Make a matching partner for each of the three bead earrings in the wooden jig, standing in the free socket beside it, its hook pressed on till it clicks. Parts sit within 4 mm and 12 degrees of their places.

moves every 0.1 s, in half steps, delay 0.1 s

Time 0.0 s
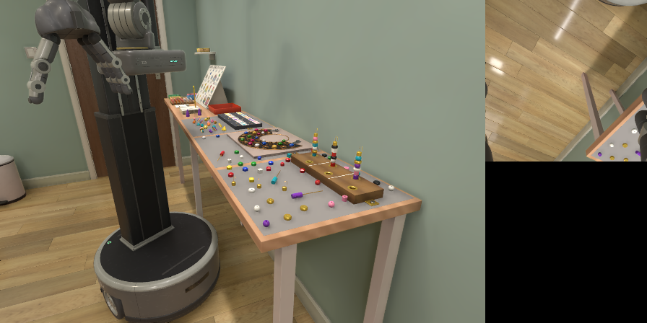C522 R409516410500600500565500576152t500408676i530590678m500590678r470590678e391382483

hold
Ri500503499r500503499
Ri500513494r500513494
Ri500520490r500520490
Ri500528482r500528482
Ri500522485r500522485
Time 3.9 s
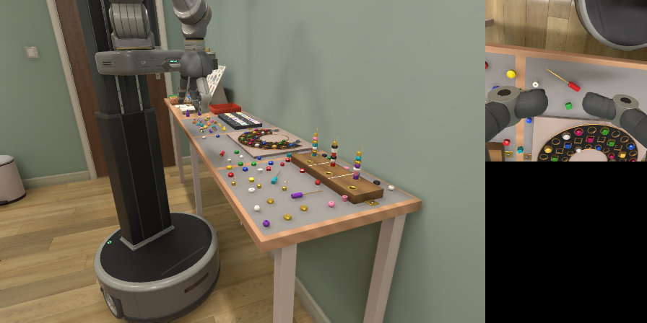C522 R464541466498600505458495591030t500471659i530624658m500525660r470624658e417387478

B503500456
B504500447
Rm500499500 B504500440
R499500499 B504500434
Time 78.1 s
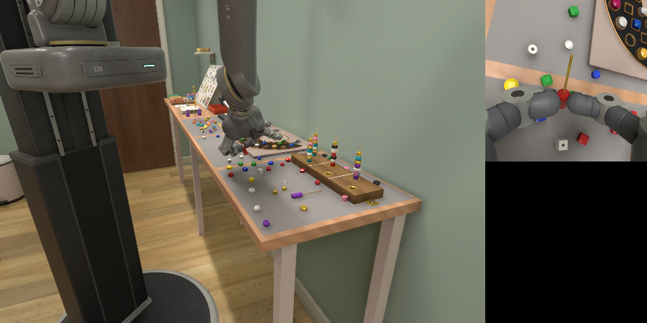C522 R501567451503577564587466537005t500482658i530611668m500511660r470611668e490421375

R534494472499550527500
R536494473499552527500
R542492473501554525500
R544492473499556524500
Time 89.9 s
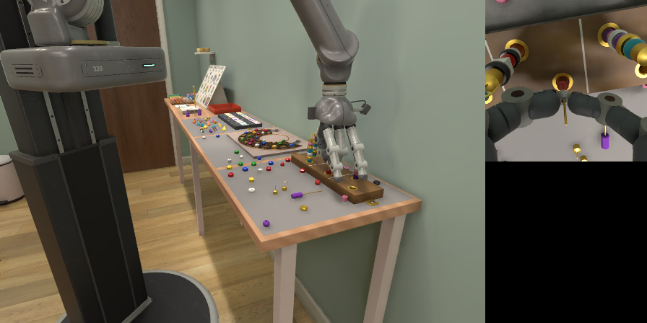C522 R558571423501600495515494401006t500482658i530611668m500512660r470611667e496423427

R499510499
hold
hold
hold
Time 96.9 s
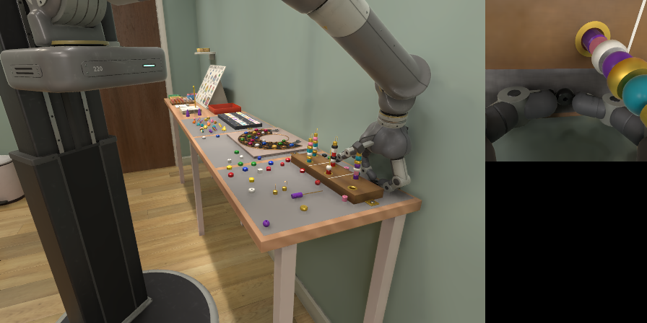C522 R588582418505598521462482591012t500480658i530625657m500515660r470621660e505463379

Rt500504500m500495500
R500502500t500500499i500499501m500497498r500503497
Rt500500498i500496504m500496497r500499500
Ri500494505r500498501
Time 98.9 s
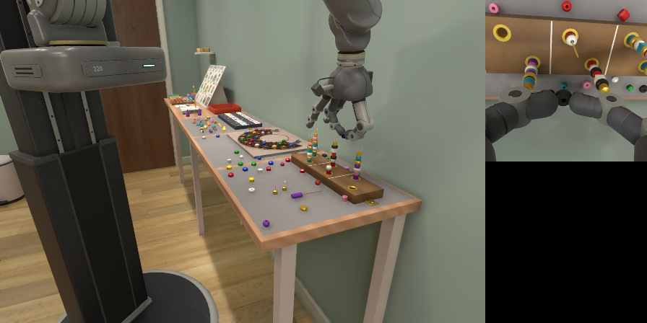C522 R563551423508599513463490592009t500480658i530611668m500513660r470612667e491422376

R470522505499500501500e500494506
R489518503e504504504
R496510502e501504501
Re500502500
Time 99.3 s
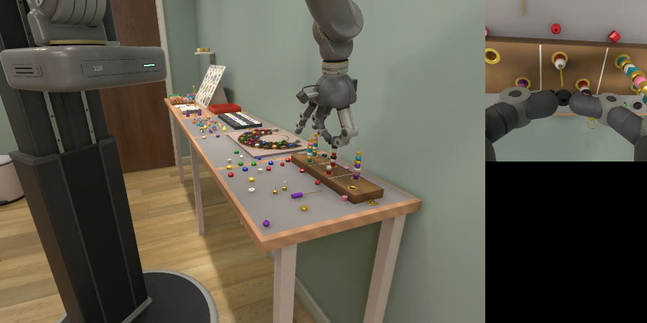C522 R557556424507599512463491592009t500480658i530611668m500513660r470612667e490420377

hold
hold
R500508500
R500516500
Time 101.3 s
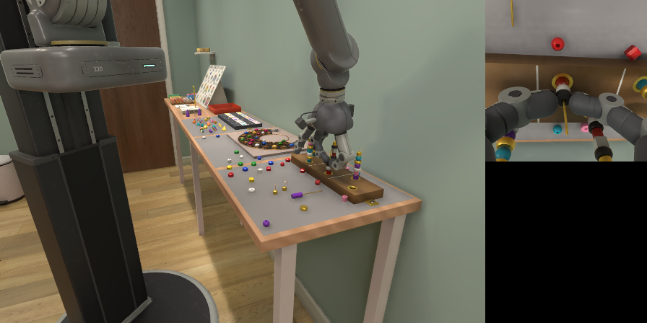C522 R557571424507599512463492592009t500480658i530611668m500513660r470612667e496430379

Rt500501500m500499500r500502499
Rt500499500m500501500r500501500
Rt500498500m500502500
Rt500496500m500504500
Rt500491500i500506496m500512500r500505496
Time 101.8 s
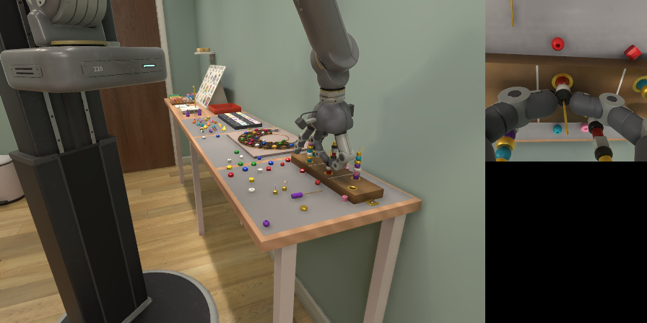C522 R557571424507599512463492592011t500479658i530611668m500514660r470612667e496430379

Rt500494500i500509493r500507494
Ri500511492m500508500r500510492
Ri500508493r500509492
Ri500506495r500509493
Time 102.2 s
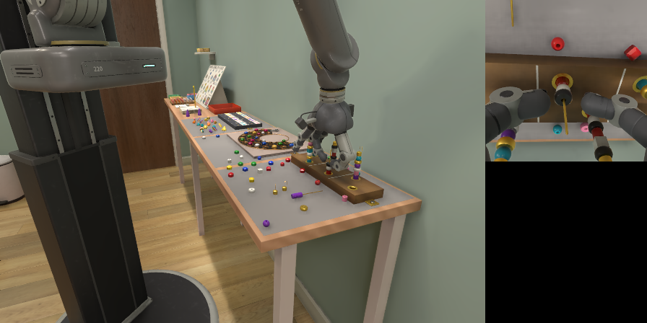C522 R557571424507599512463492592028t500473658i530620661m500525660r470616664e496430379

Rr500505496
Rr500505496
R500498500r500505496
R500490500
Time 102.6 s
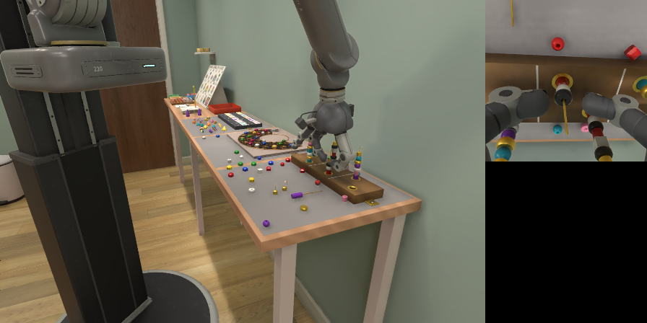C522 R557571424507599512463492592029t500473658i530625657m500525660r470622659e496430379

R500478500
R500454500
R499428501
R499408510503496500500
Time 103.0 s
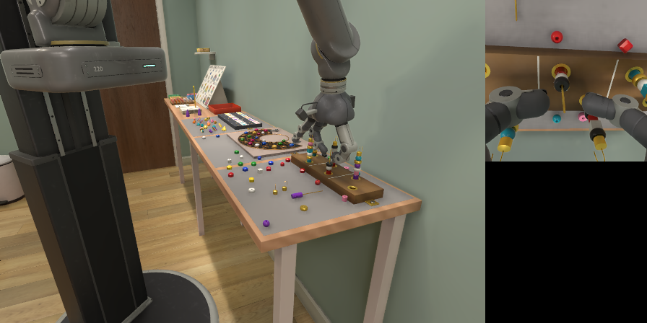C522 R557563424508599512463492592029t500473658i530625657m500525660r470625657e494426378

R499402524504490498500
R502434557506484497500
R506480596508480497500
R508518617510478498500e535538530
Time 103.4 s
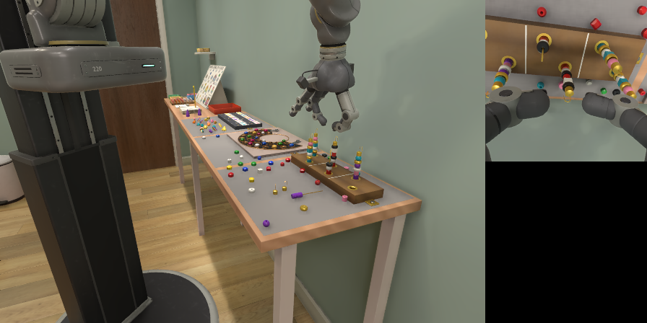C522 R557546433509598516454490588029t500473658i530625657m500525660r470625657e488416378

R507532616508478497500e541548535
R504536613510478495500
R504536613510478495500
R507540613511478497500
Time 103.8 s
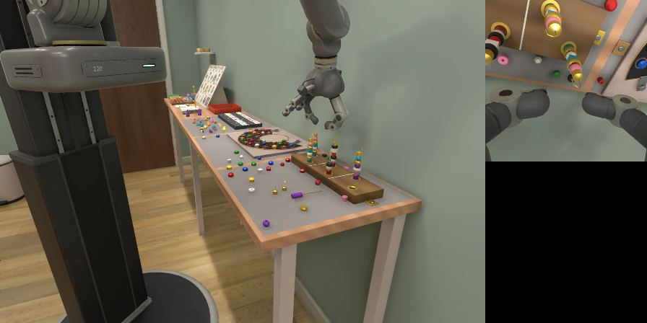C522 R559553459507597524440485578029t500473658i530625657m500525660r470625657e496425386

R507546610511478497500
R505556592511480497500
R502566571510482498500
R503568541507486498500
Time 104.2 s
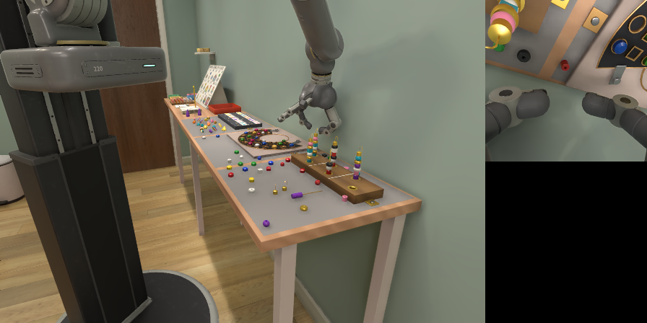C522 R560564482504595532428481566029t500473658i530625657m500525660r470625657e504440397

R502562515506490497500
R500544503
R499528499
hold
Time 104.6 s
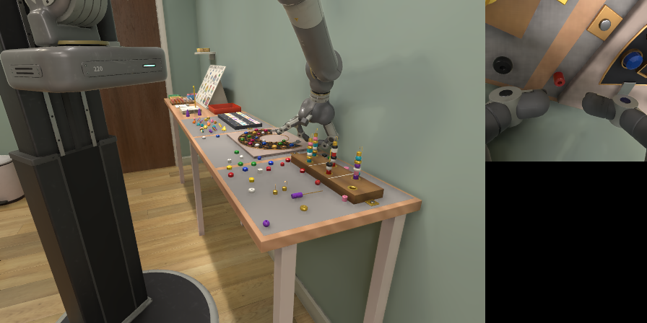C522 R561576486503594535423479561029t500473658i530625657m500525660r470625657e508453400

R501504499
hold
hold
R500504500t500503500m500497500
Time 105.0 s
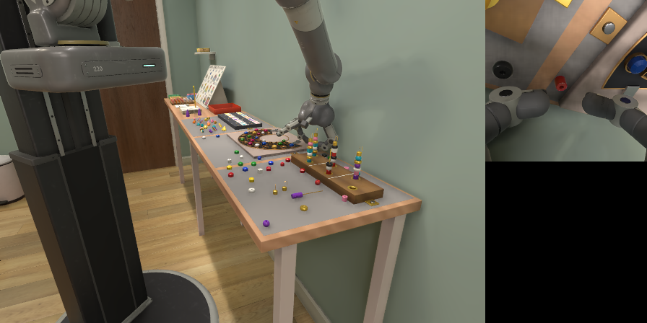C522 R561577486503594535424480561029t500473658i530625657m500525660r470625657e508454400

R500510500t500505500m500495500
R499514499501498501500m500495500
R499514499t500504500m500495500
R500514500500500500500t500503500m500495500
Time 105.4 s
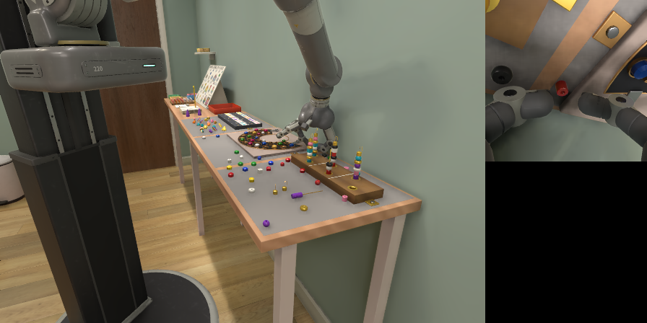C522 R561579485502593535423479560020t500477658i530625657m500521660r470625657e508456400

R499512501t500503500m500495500
R499508501t500503500m500495500
Rt500504500m500495500
Rt500504500m500495500
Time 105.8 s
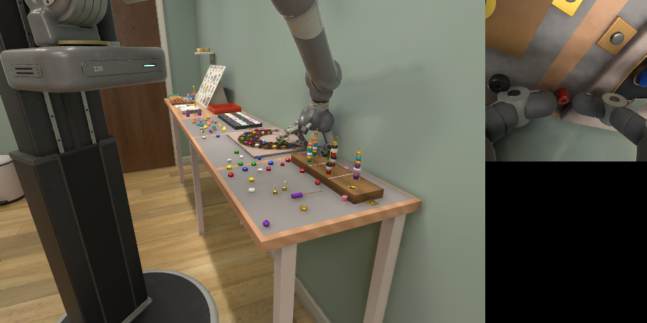C522 R561582486502594535423479560012t500480658i530625657m500515660r470625657e509457401

R500500500t500504500m500495500
Rt500504500m500495500
Rt500501500m500499500
R499498499t500501498i500498502m500497498r500498502
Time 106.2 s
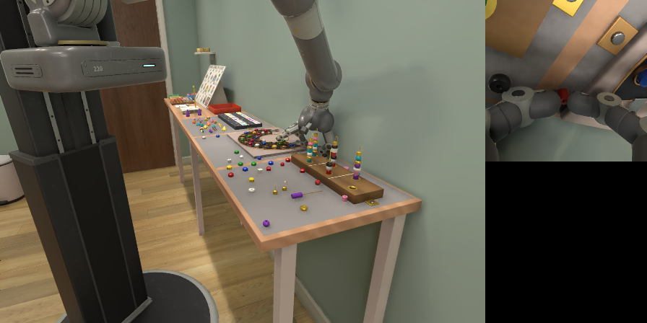C522 R561582486502594535423479560005t500483659i530625657m500511661r470625657e509458401

R499488499i500495505r500495505
R500472500t500503498i500494505m500495498r500494505
R500444500i500495504r500495504
R499422499i500496503m500496498r500496503
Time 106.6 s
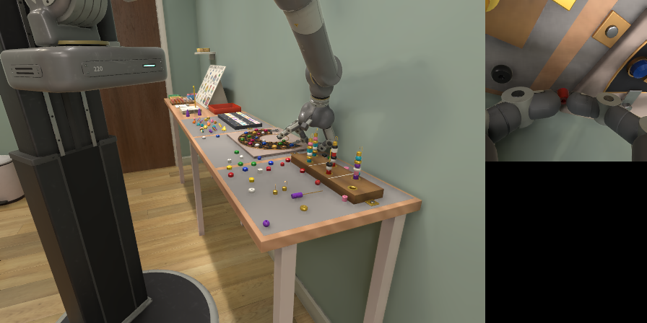C522 R561577486502594535423479560004t500483658i530619662m500511660r470620661e508455400

R500406492499502499500i500495504r500495504
R499404480497502497500i500495504r500494504
R497420451496502496500
R496442422496502496500e471444443
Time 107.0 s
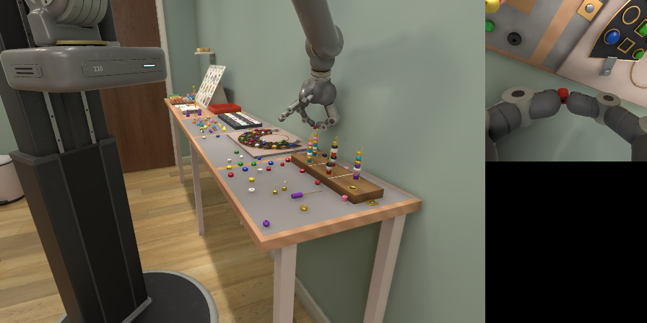C522 R561557482505594534423482562004t500483658i530614666m500510660r470614666e504440397

R494464404496502496500r500498501
R495478397494504497500
R495486397494504497500
R494488396494502497500
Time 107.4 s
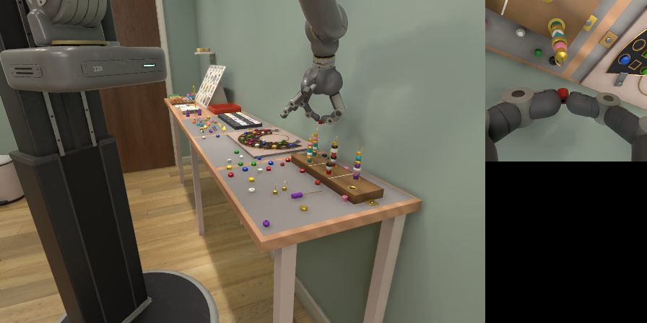C522 R559550461509595530425487564004t500483658i530613667m500510660r470611667e497429384

R495488394494502495500
R495488397494504495500
R494494401494504497500
R495504405494504497500
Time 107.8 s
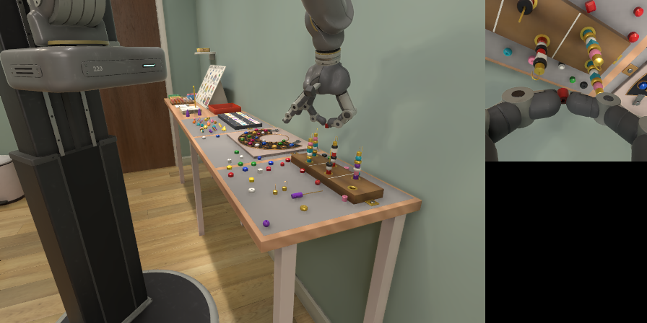C522 R558547438514596526426493567004t500483658i530613667m500510660r470611667e489421372

R496522428494502497500
R497534453496502496500
R498534479
R500524494
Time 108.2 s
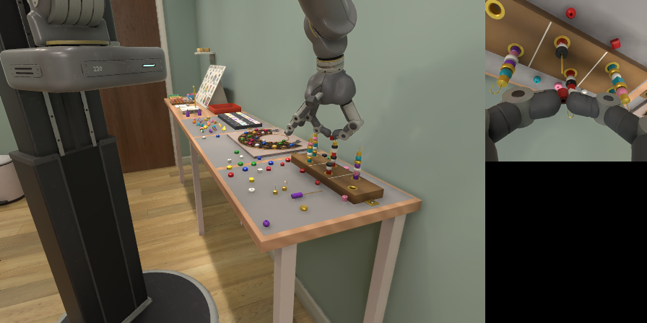C522 R557552424516596523427497568004t500483658i530613667m500510660r470611667e485421365

R500512500
hold
hold
hold
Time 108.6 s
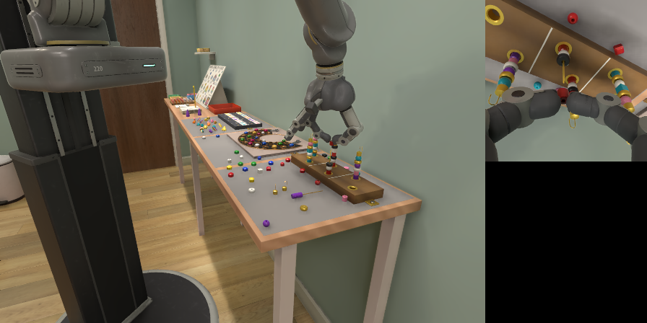C522 R557555424516596522427497568004t500483658i530613667m500510660r470611667e486422366

R499508499502500504500
R499514499503500506500
R500516497
R500514500501500501500
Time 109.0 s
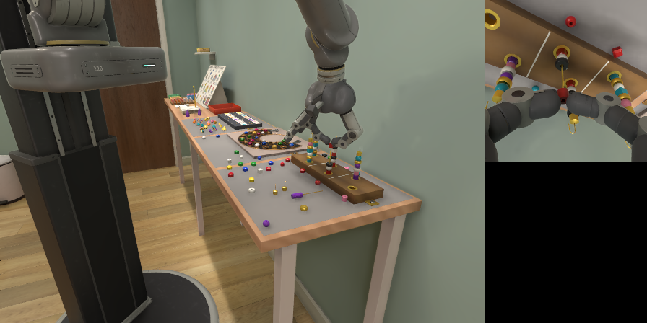C522 R557557423514596524427494568004t500483658i530613667m500510660r470611667e487424364

R499518501
R500526500
R500534500
R499536499
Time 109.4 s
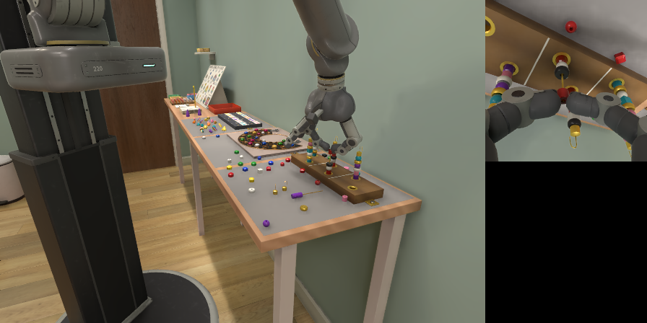C522 R557562423514596524427493568004t500483658i530613667m500510660r470611667e488428364

R500528500
R500518500
hold
hold
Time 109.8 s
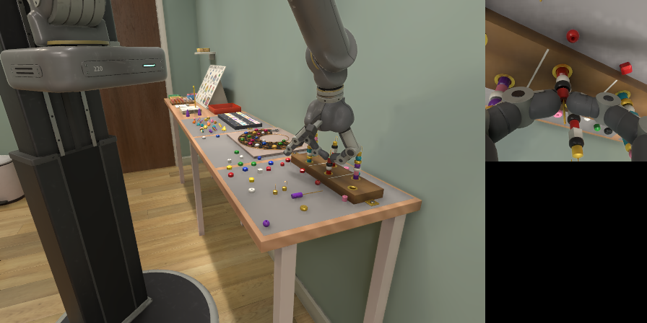C522 R557567423514596524427493568004t500483658i530613667m500510660r470611667e491431365

hold
R500500500
hold
Rt500502499m500497498
Rt500501500m500499500
Rt500499500m500501500
Rt500497500m500503500
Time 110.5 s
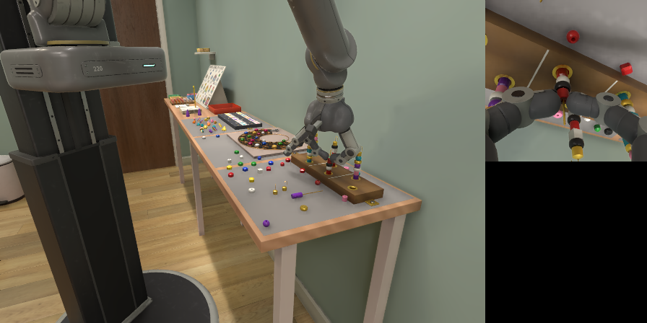C522 R557567423514596524427493568004t500483658i530613667m500510660r470611667e491431365

Rt500496500m500504500
Rt500491500i500504497m500511500r500505497
Rt500491500i500508494m500513500r500509493
Rt500494500i500509493m500510500r500511492
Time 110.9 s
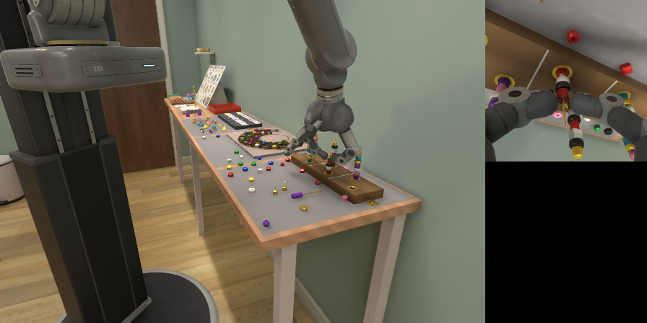C522 R557567423514596524427493568012t500479658i530613666m500515660r470611667e491431365

Ri500507494r500509493
Ri500505496
Rr500503498
Ri500503497
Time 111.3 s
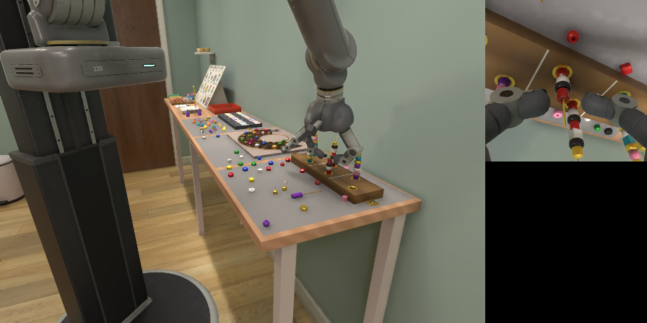C522 R557567423514596524427493568028t500473658i530622660m500525661r470623659e491431365

hold
hold
R499496499r500502498
R490490496499502501500r500502498
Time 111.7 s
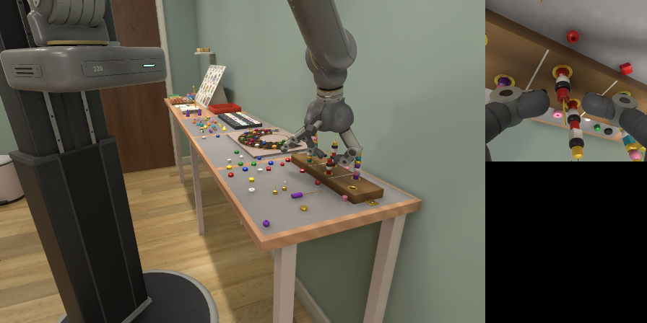C522 R557567423514596524427493568028t500473658i530624657m500525661r470623659e491431365

R474482495499506504500
R449474499497510509500
R428476507495514511500r500503497e481452515
R415494524495518514500e491458530
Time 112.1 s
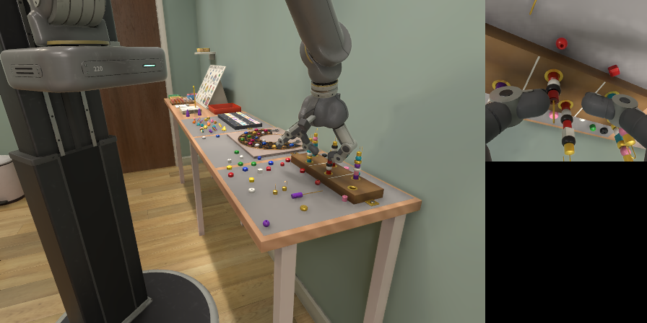C522 R551564423511597522430492571028t500473658i530625657m500525661r470622659e488426366

R409514538496520516500
R410526544496520519500
R412530547496520519500
R415534544498518517500
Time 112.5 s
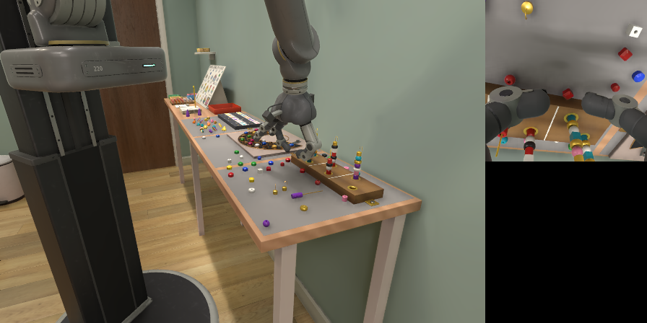C522 R531565430503598518443487581028t500473658i530625657m500525661r470622659e488418374

R424534541499516516500
R439534533499514513500
R456530524499510510500
R474524514500506506500
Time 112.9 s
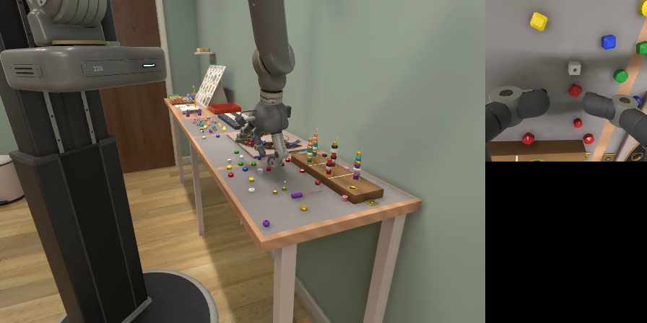C522 R515573439495598517456483588028t500473658i530625657m500525661r470622659e493419385

R489518503500502503500
hold
R500502500501500501500
hold
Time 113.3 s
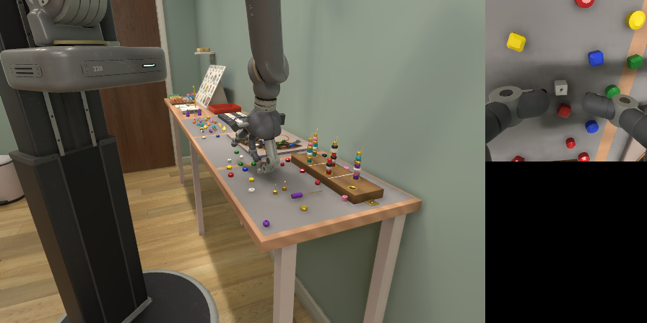C522 R511577441492598517459481589028t500473658i530625657m500525661r470622659e495422388

R500500500500500500500
hold
hold
R500504500t500505499m500494499r500502498
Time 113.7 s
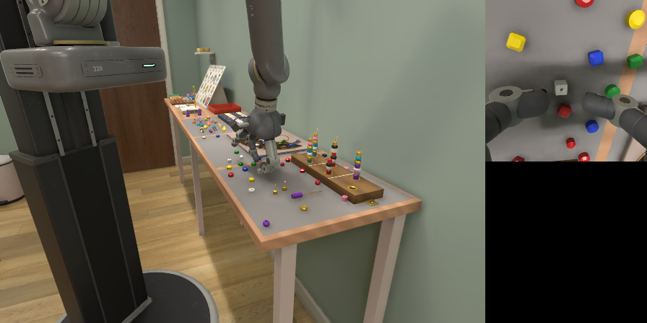C522 R511577441492598517459481589028t500473658i530625657m500525661r470622659e495422387

R500510500
R500514500
R500514500t500504500m500495500r500503497
R501514499m500495500
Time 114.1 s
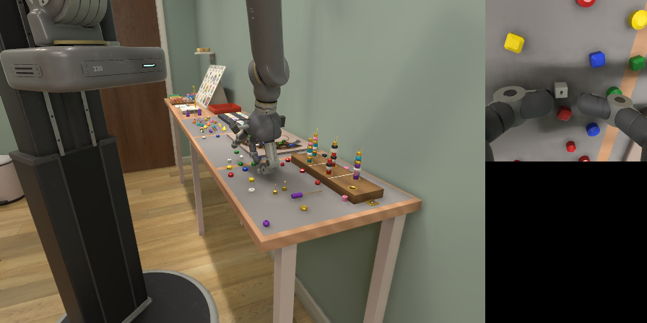C522 R511579441492598517459481589019t500477658i530625657m500520660r470621660e496423388

R500512500t500503500
R500508500t500504500m500495500
R500504500t500504500m500495500
Rt500504500m500495500
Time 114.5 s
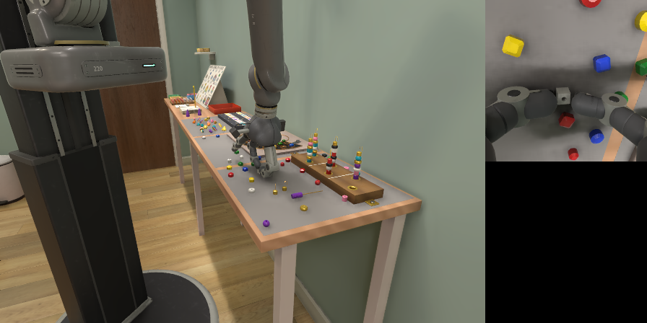C522 R511582441492598517459481589012t500480658i530625657m500515660r470621660e497425389

Rt500505499m500495500
Rt500500499m500499499
Rt500501498i500496504m500497498r500501499
R500500500i500493506r500499501
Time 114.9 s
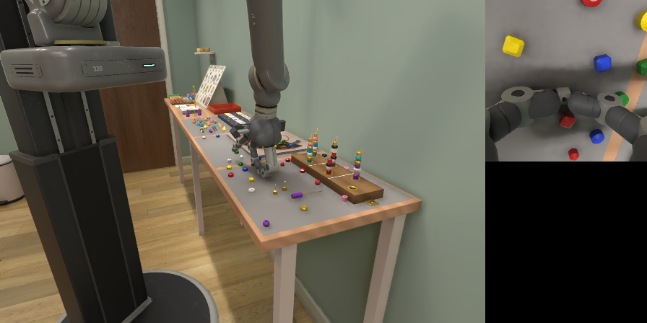C522 R511582441492598517459481589006t500482659i530625657m500512661r470621660e497425389

R501492499t500502499i500493506m500497499r500498502
R508480497r500498501
R527468492i500495504r500498501
R546458483497502500500i500495503r500499501
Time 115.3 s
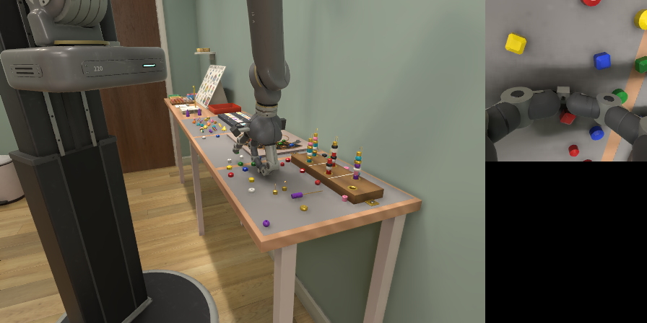C522 R512580441492598517459481589005t500482658i530618663m500511660r470618663e496424388

R563452477i500496503m500497499r500495504
R574452473499502499500t500502499i500497502
R578454472499502499500i500497502r500498501
R580454473499502499500
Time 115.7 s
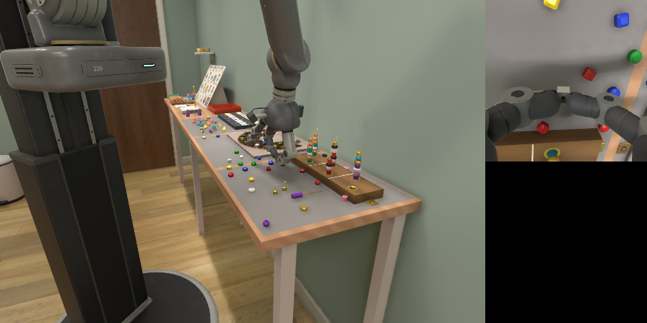C522 R525570436493598516460483590005t500482658i530613666m500511660r470614666e492422380

R580454473496502499500r500500499
R578454472496502499500r500497502
R577458473
R571464474499502499500
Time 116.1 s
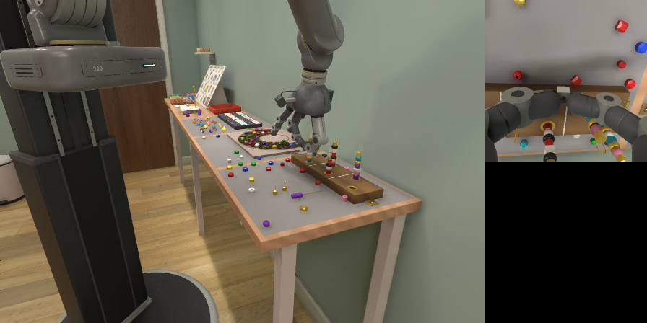C522 R542559430494599514461485591005t500482658i530611668m500511660r470613666e491421377

R559474478
R546486486497502497500
R528500491
R513508495
